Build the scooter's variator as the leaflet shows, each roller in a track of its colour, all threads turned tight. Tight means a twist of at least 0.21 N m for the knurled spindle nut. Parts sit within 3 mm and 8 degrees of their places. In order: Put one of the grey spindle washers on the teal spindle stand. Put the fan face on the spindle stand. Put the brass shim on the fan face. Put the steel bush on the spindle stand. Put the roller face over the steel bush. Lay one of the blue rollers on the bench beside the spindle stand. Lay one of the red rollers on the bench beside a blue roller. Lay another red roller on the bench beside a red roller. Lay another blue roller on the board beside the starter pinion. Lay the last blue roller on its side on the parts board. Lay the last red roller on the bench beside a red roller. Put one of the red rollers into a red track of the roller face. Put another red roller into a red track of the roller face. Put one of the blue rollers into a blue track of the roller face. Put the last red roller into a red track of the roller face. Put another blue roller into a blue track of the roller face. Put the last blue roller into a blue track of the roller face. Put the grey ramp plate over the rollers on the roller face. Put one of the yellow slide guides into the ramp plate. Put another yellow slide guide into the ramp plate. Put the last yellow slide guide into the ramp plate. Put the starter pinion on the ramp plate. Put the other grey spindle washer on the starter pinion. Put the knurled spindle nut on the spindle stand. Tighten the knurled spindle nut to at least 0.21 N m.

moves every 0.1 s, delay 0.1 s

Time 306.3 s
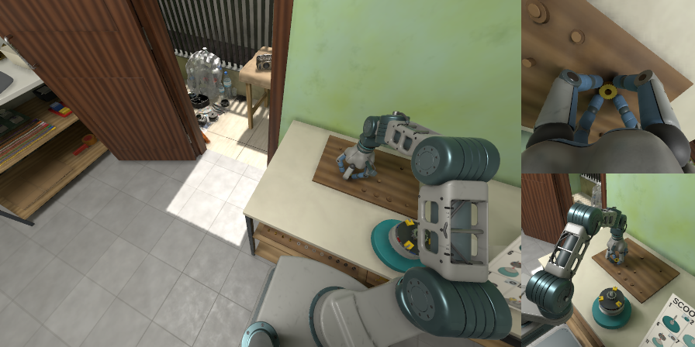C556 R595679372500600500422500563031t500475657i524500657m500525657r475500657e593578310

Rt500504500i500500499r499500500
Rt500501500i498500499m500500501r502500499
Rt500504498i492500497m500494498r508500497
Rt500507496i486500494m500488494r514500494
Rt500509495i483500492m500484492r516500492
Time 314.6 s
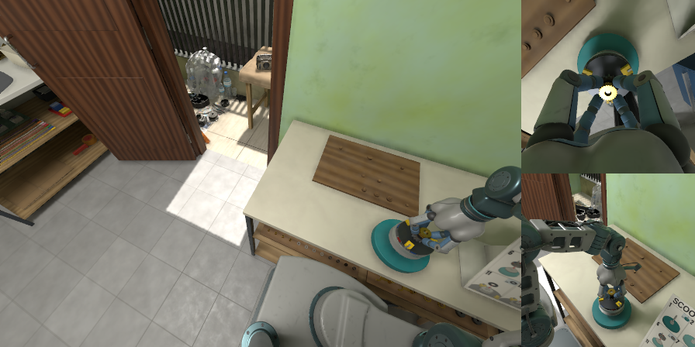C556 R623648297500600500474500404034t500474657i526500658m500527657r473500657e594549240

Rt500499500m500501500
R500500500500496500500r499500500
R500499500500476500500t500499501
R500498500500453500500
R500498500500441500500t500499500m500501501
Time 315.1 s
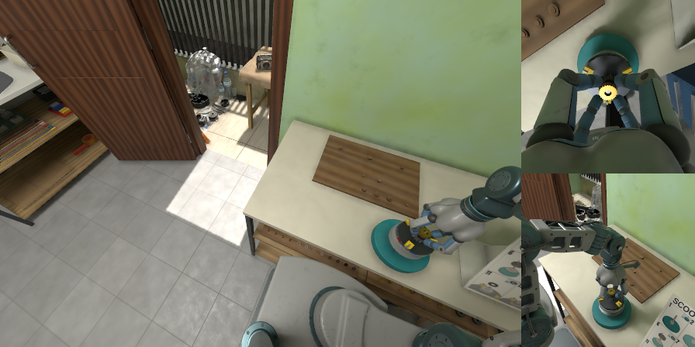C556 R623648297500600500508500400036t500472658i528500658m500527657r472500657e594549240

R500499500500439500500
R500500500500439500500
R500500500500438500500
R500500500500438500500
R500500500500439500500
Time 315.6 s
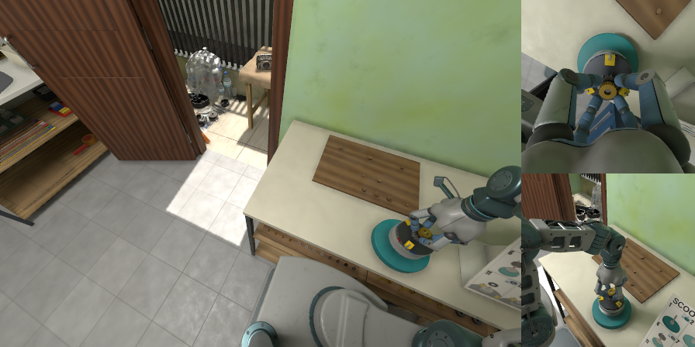C556 R623647297500600500597500474037t500472657i528500658m500528658r472500657e594548240

R500500500500439500500
R500500500500439500500
R500500500500439500500
R500500501500438500500
R500500501500438500500
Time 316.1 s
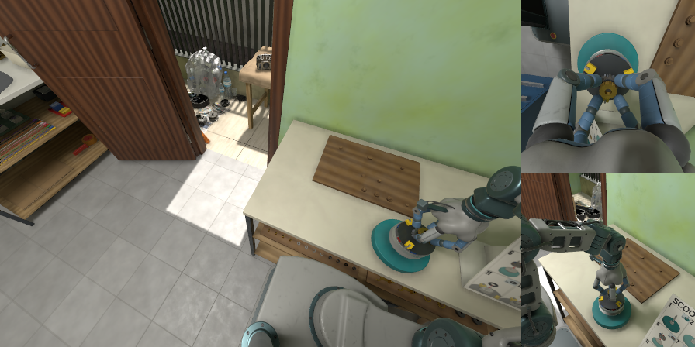C556 R623647297500600500565500576037t500472657i528500658m500528658r472500657e594548240

R500500500500439500500
R500500500500439500500
R499500500500439499500
R499500500500439499500
R500500500500439500500
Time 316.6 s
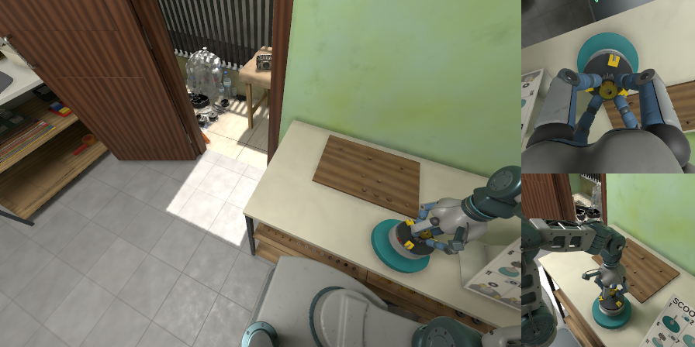C556 R623647297500600500461500592037t500472657i528500658m500528658r472500657e594548240

R501500500499439500500
R500500500500438500500e501503499
R499500500500438500500
R500499499500439500500
R500500501500439500500
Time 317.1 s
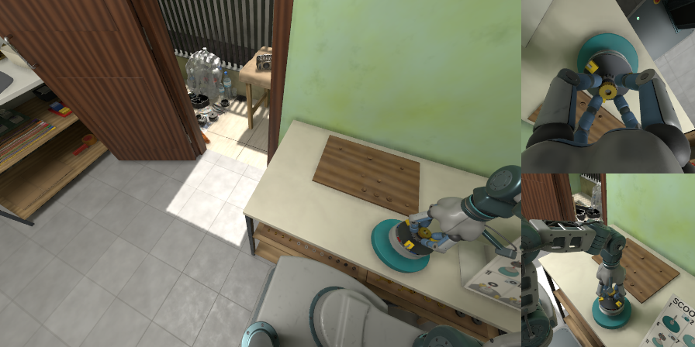C556 R623647297500600500400500505037t500472657i528500658m500528658r472500657e594549240

R500500500500439500500
R500500499501439500500
R500500500501443500500
R500500501500463500500
hold
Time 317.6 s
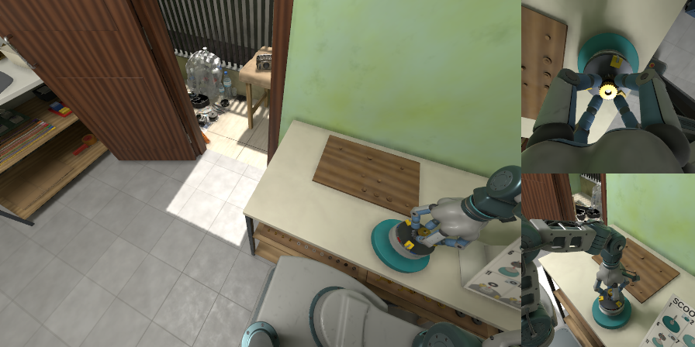C556 R623647297500600500432500427037t500472657i528500658m500528658r472500657e594549240

hold
hold
Rt500504500i494500500m500494500r505500500
hold
Rt500504500i494500500m500494500r505500500
Rt500504500i494500499r505500500
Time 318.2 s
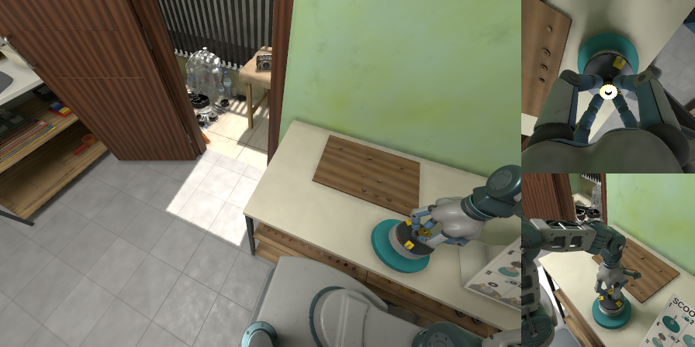C556 R623647297500600500433500426028t500477657i523500658m500524658r477500658e594549240

Rt500504500i499500499m500499499r501500500
R500500500t500501500i497500499m500496499r502500499
Rt500504498i489500496m500489496r509500496
Rt500508495i482500492m500482492r516500492
Rt500511494i479500489m500479489r519500490
Ri480500490m500480490
R500500500500513499500r518500491
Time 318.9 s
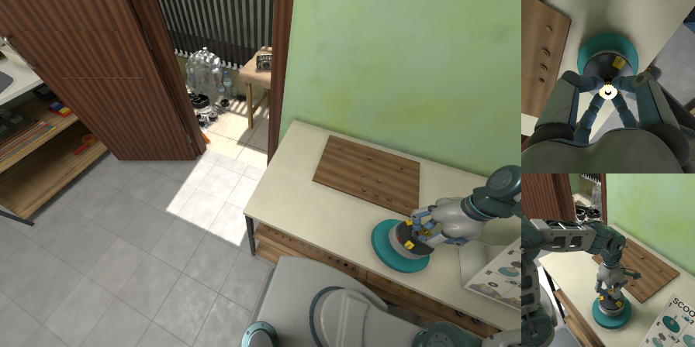C556 R623647297500600500433500426025t500478656i522500658m500522658r478500657e594549240

R500500500500536499500
R500500500500554500500
R500500500500561500500
R500500500500562500500
R500500500500561500500e500503497
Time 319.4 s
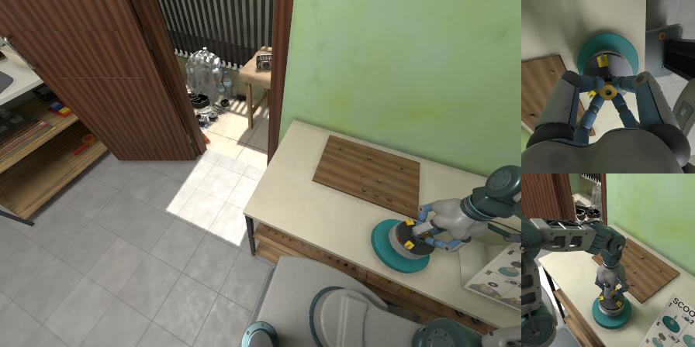C556 R623648297500600500402500518025t500478656i522500658m500522658r478500657e594548240

R500500500500561500500
R500500500500562499500
R500500500500562500500
R500500500500561500500
R500500500500561500500
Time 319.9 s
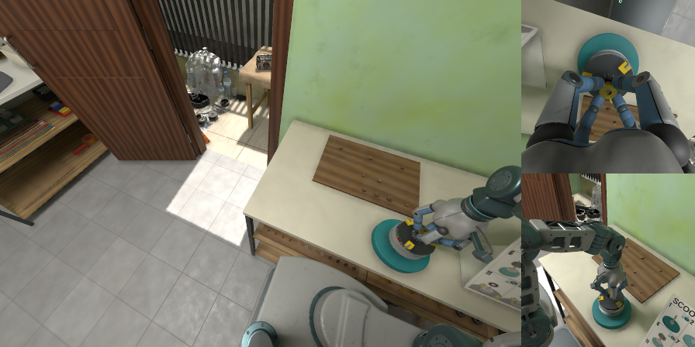C556 R623647297500600500473500596025t500478656i522500658m500522658r478500657e594549240

R500500500500561500500
R500500500500562500500
R500500500500562500500
R500500500500561500500
R500500500500561500500
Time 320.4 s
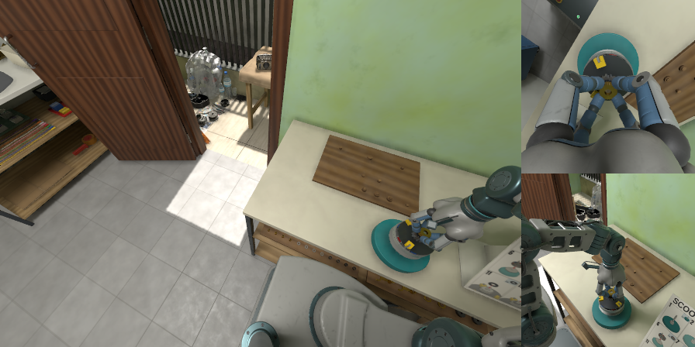C556 R623647297500600500575500567025t500478656i522500658m500522658r478500657e594548240

R500500500500561500500
R500500500500562500500e501502499
R500500500500562500500
R500500500500561500500
R500500500500561500500
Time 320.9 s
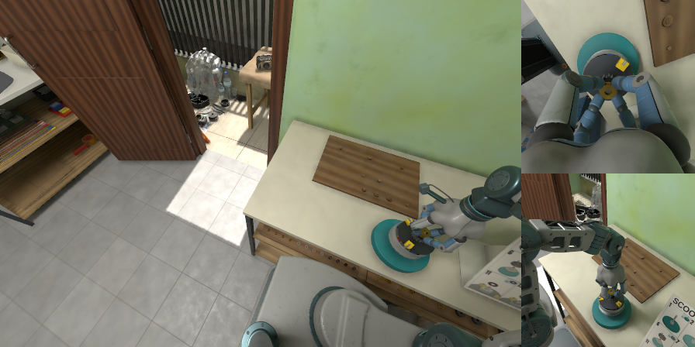C556 R623648297500600500596500472025t500478656i522500658m500522658r478500657e594549240

R500499500500562500500
R500500500501562500500
R500500500500561500500
R500499500500561500500
R500500500500561500500
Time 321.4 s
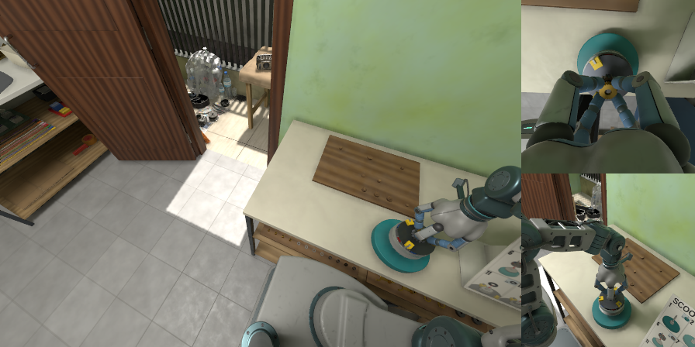C556 R623648297500600500506500400025t500478656i522500658m500522658r478500657e594548241

R500500500500548500500
R500499500500525500500
Re501503498
hold
hold
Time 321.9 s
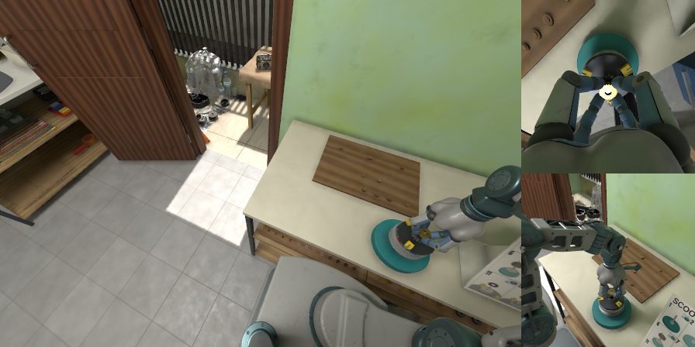C556 R623648297500600500473500404025t500478656i522500658m500522658r478500657e594549241

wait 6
Rt500505498i490500496m500490496r509500496
Rt500499500i499500500m500499500r499500500
Rt500498500i502500500m500502500r498500500
R500499500t500496500i504500500m500504500r496500500
Ri503500499m500503499
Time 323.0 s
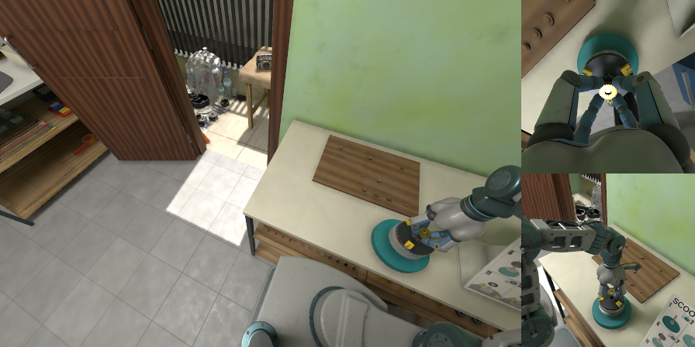C556 R623648297500600500473500404029t500476657i524500658m500524658r476500657e594549240

Rt500499500
Rt500499501i503500500m500503500r498500500
Rm500502500
R500500500500487500500
R500500500500463500500t500499500
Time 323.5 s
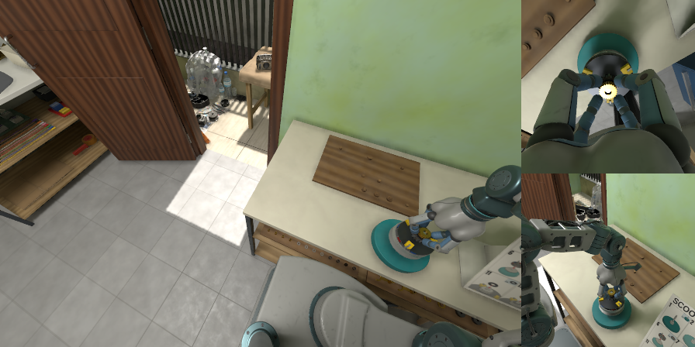C556 R623647297500600500487500401036t500473658i528500658m500528658r472500657e594549240

R500500500500445500500
R500500500500439500500
R500500500500439500500
R500500500500439500500
R500500500500438500500
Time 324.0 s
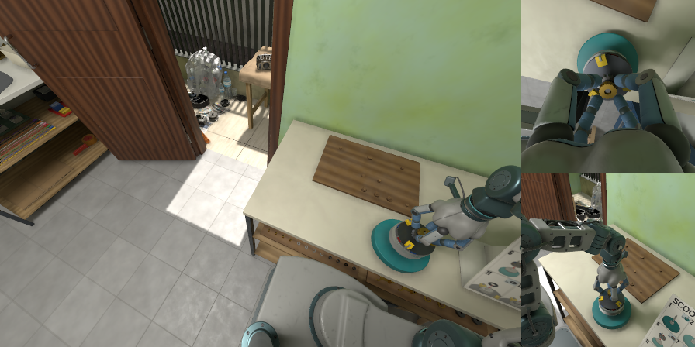C556 R623648297500600500576500434037t500472657i528500658m500528658r472500657e594548240

R500499500500438500500
R500499500500439500500
R500500500500439500500
R500501500500439500500
R500500500499439500500
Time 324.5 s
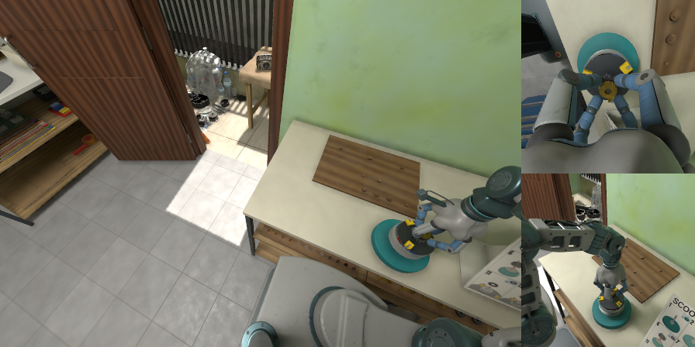C556 R623647297500600501592499540037t500472657i528500658m500528658r472500657e594548240

R500500500499439500500
R500500501500438500500
R500500500500438500500
R500500500500439500500
R500500500499439500500
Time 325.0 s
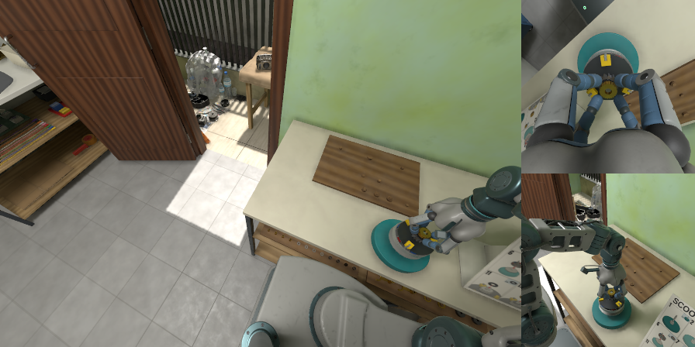C556 R623647297500600500493500600037t500472657i528500658m500528658r472500657e594548240

R500500500500439500500
R500500500500439500500e501504498
R500500500500439500500
R499500499500439500500
R500500501500438500500
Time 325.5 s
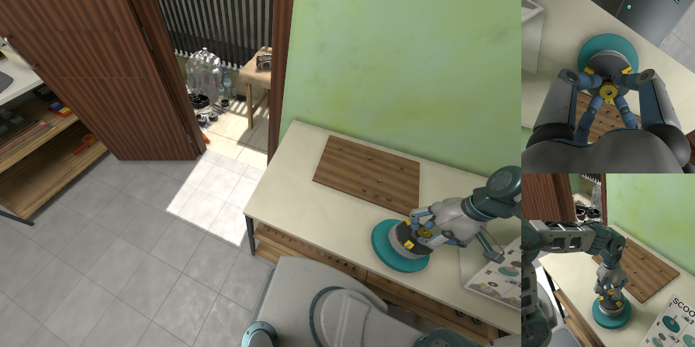C556 R623647297500600500412500548037t500472657i528500658m500528658r472500657e594549240

R500500501500438500500
R500499499500439500500
R500500500500439500500
R500500500500439500500
R500500500500452500500
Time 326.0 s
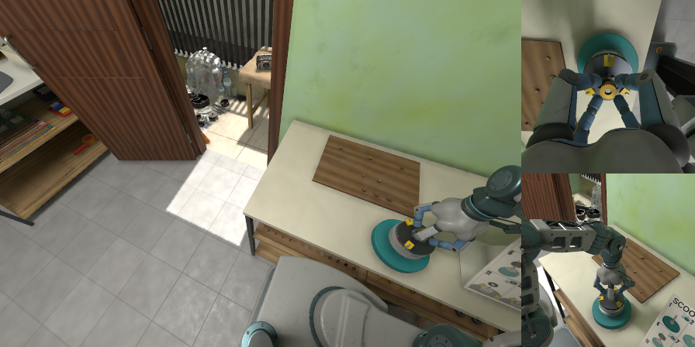C556 R623648297500600500419500442037t500472657i528500658m500528658r472500657e594549240

R500500500500476500500
R500500500
hold
hold
R500500500501500500500t500505500i494500500m500494500r505500500
hold
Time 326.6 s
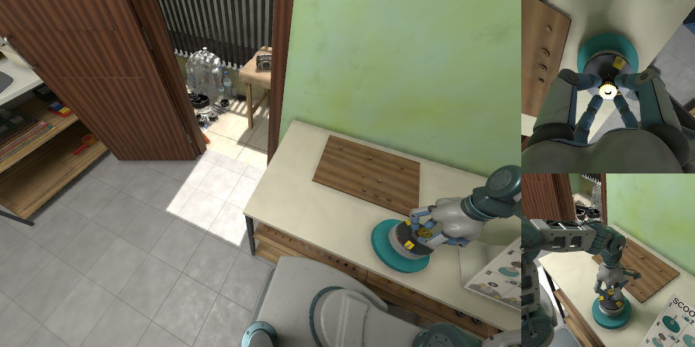C556 R623648297500600500433500426035t500473657i527500658m500527658r473500657e594549240

Rt500505500i494500500m500494500r505500500
Rt500505500i494500500m500499500r505500500
Rt500502499i495500498m500495498r504500499
Rt500506497i488500494m500487494r511500495
Rt500510494i482500490m500481490r517500491
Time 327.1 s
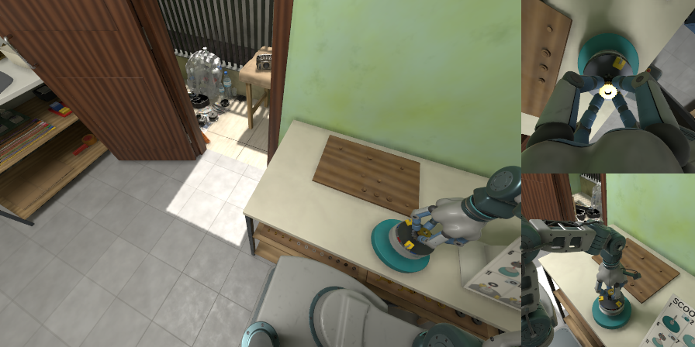C556 R623648297500600500433500426026t500478657i522500658m500523658r477500658e594549240

Rt500511494i481500490m500481490r518500490
R500499500500513500500
R500499500500537500500i482500491m500482491r517500491
R500500500500555500500
R500500500500561500500
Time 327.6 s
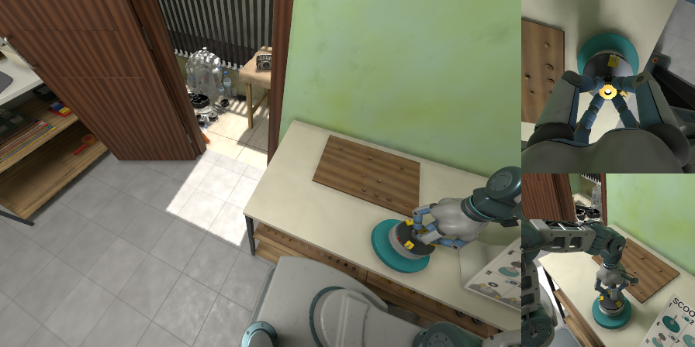C556 R623648297500600500407500463025t500478656i521500657m500522657r478500657e594549240

R500499501499561500500
R500499501499561500500e500502499
R500500501500561500500
R500499500501562499500
R500499500500562500500
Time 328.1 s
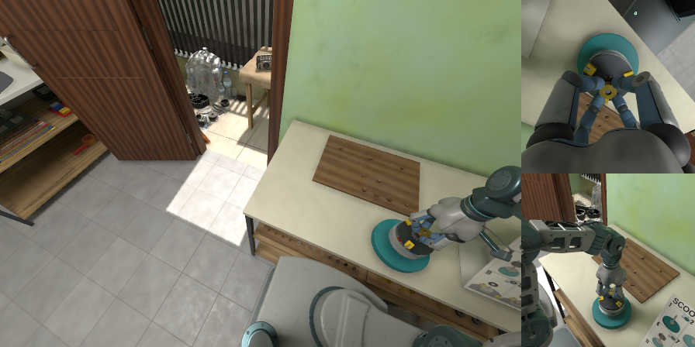C556 R623648297500600500434500575025t500478656i522500658m500522657r478500657e594549240

R500499500500561500500
R500500500500561500500
R500499500500562500500
R501499500500562500500
R501499500500561500500
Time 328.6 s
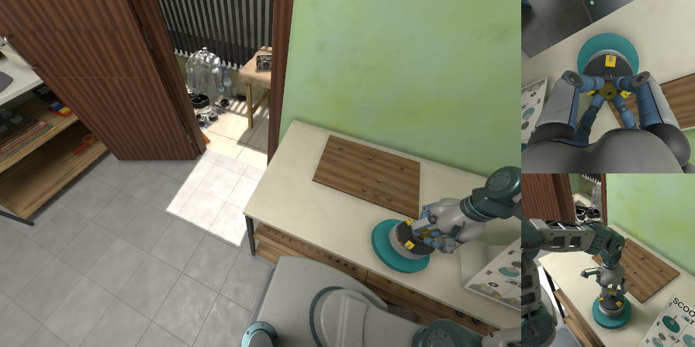C556 R623648297500600500528500596025t500478656i522500658m500522657r478500657e594548240

R500499500500561500500
R500499500500562500500e501503499
R500499500500562500500
R500499500501561500500
R500500500500561500500
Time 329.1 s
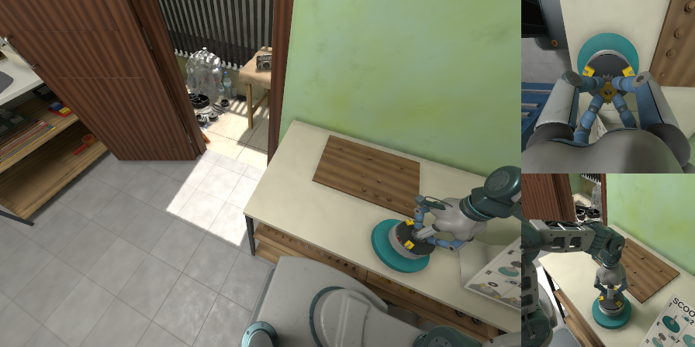C556 R623648297500600500599500517025t500478656i521500657m500522657r478500657e594549240

R500499500500562500500
R500499500500562500500
R500499500500561500500
R500499500500561500500
R500499500500561500500
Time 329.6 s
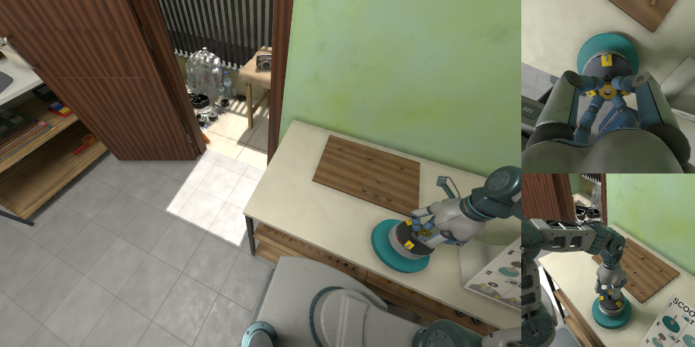C556 R623648297500600500558500418025t500478656i521500657m500522657r478500657e594548241

R500499500500561500500
R500499500500562500500
R500499500500548500500
R500499500500524500500
hold
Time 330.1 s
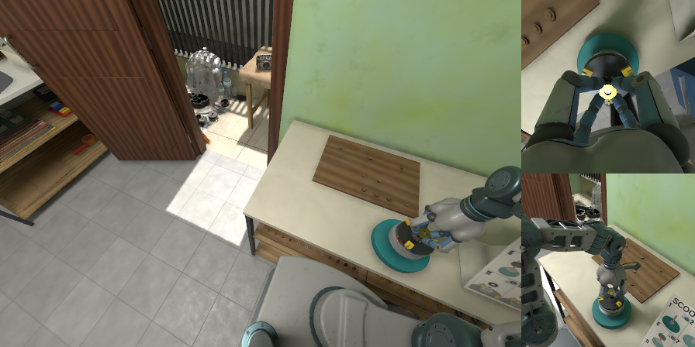C556 R623648297500600500474500404025t500478656i521500657m500522657r478500657e594548241

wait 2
Rt500505498i490500495m500491496r509500496
Rt500501500i499500500m500499500r501500500
Rt500498500i502500500m500502500r498500500
Rt500496500i504500500m500504500r496500500
hold
Rt500499500r499500500
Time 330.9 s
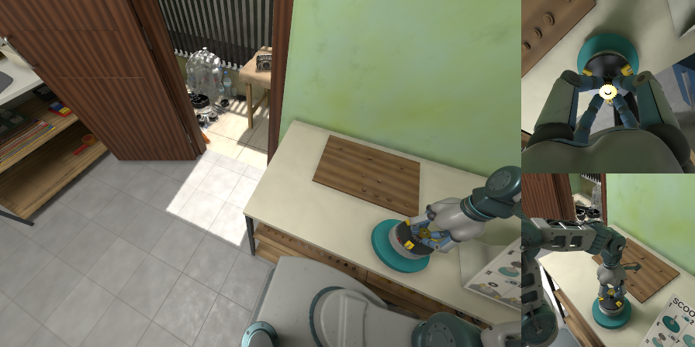C556 R623648297500600500474500403031t500475657i525500658m500525658r474500657e594548241

Rt500499500i503500500m500502500r499500500
Rr499500500
R500500500500487500500t500498501
R500500500500463500500r499500500
R500500500500446500500e500502496
R500500500500440500500
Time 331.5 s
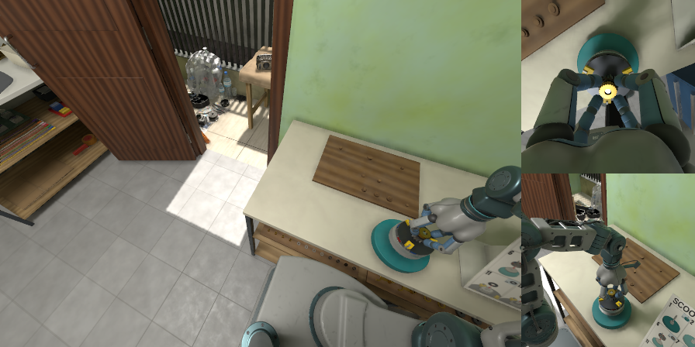C556 R623648297500600500519500402037t500472658i528500658m500528658r472500657e594548240

R499500499500439500500
R500500501500438500500
R500500501500438500500
R500499499500439500500
R500500500500439500500
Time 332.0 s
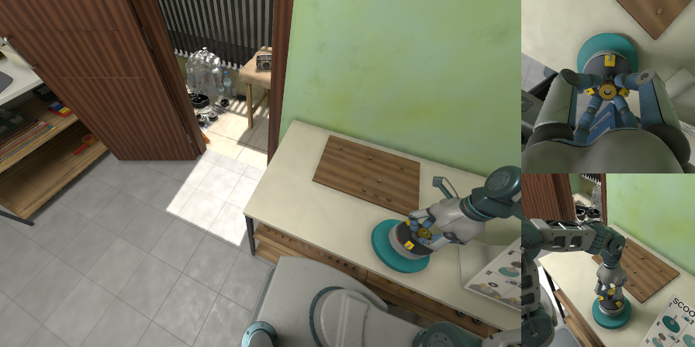C556 R623648297500600500593500464037t500472658i528500658m500528658r472500657e594549240

R500500500500439501500
R500500500500439501500
R500500500500439500500
R500500501500438500500
R500500500500438500500
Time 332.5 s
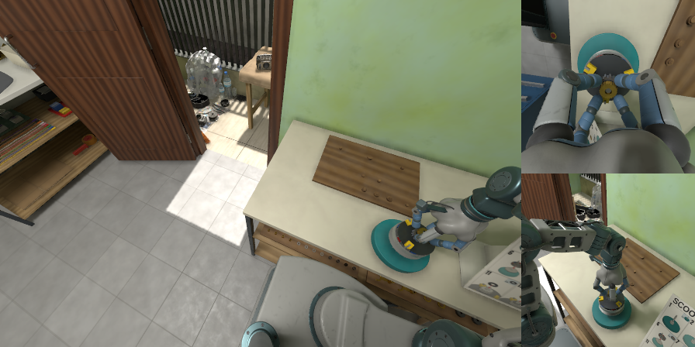C556 R623648297500600500565500576037t500472658i528500658m500528658r472500657e594548240

R500500500500439500500
R500500500500439499500
R500500500500439499500
R499500500500439500500
R500500500500439500500
